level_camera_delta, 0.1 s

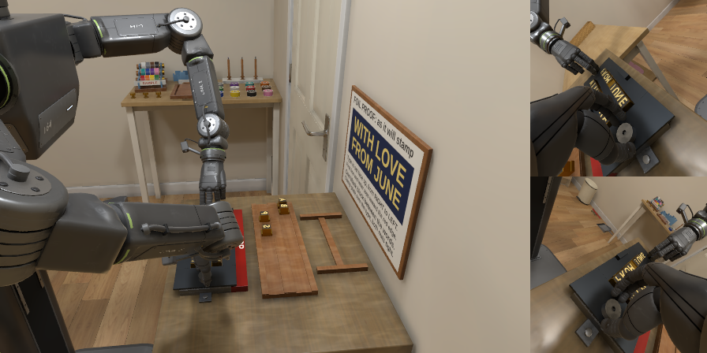R -119 516 565, -1 100 3, -33 -3 95, 32, tips 13 17 104, 20 62 105, 5 61 105, -8 33 56, -18 33 50. L -143 516 804, 0 100 -3, -3 3 100, 31, tips 12 -17 104, 20 -61 105, 6 -62 105, -8 -34 55, -18 -33 49. Base. Camera 555, 0 47 88, 100 0 0

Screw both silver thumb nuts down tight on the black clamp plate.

R500499501501469501501t500500500i500500500m500501501r500500500l500501500 L500500499500478500500i500500500m500499501r500500499l500500501 B500500500
